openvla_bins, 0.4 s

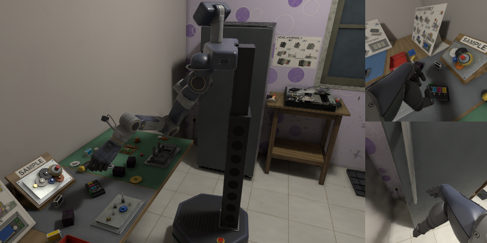R 176 -310 2191, -32 60 73, 80 -24 55, 96, tips 15 -12 123, 21 106 124, 4 106 125, -13 107 122, -28 104 102. L -355 193 1077, -37 77 52, 44 -35 83, 13, tips 18 -27 106, 17 -67 108, 6 -43 74, -10 -40 66, -22 -39 59. Base. Camera 733, 1 -92 -40

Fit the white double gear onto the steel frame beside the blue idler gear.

128 128 128 128 128 128 255 128 128 128 128 128 128 128 128 128 128 128 128 128 128 128 77 106 178 124 168 140 34 128 128 128 128 128 128 128 128 128 128 128 128 128 128 128 128 128 128
